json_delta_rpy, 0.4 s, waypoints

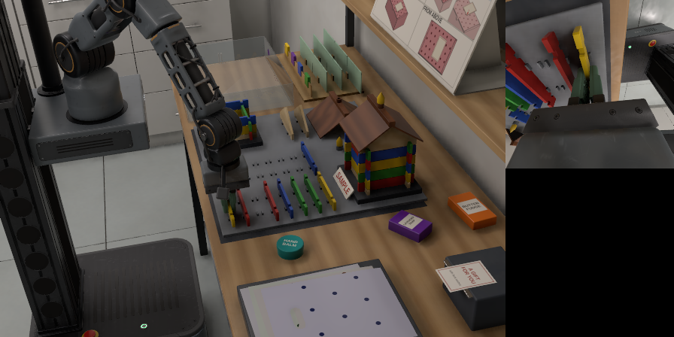R 335 -396 31, 0 -1 -100, -100 -1 0, 5. Base. Camera 224 -1614 890, 12 84 -53, 98 -18 -7

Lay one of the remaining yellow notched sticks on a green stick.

{"arm": {"position": {"x": 7.5, "y": 26.2, "z": 62.7}, "grip": 0.00}, "base": {"forward": 0.2, "left": 0.0, "turn_left": 0.0}}
